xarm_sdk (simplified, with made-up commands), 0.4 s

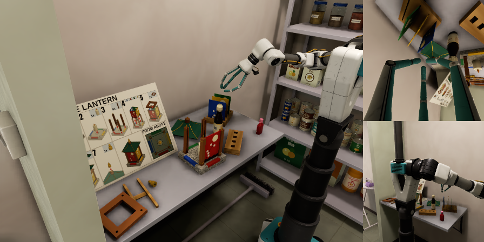R 579 -10 242, 49 37 -79, -54 84 6, 17, tips 0 -16 200, 13 7 199, -13 7 199. Base. Camera -253 1062 808, 64 -58 -50, -67 -74 1
arm.set_servo_cartesian([578.7, -9.6, 242.0, 175.6, 37.6, -149.7])
arm.set_gripper_position(84)
arm.move_thumb(0.0, -15.6, 199.8)
arm.move_index(12.7, 7.3, 199.4)
arm.move_middle(-12.9, 7.4, 199.3)
base.move(0.0, 0.0, 0.0)

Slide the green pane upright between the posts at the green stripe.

arm.set_servo_cartesian([632.2, -83.9, 208.0, 177.1, 35.4, -159.3])
arm.set_gripper_position(86)
arm.move_index(13.0, 7.4, 199.5)
arm.move_middle(-13.0, 7.7, 199.4)
base.move(0.0, -0.2, 0.0)
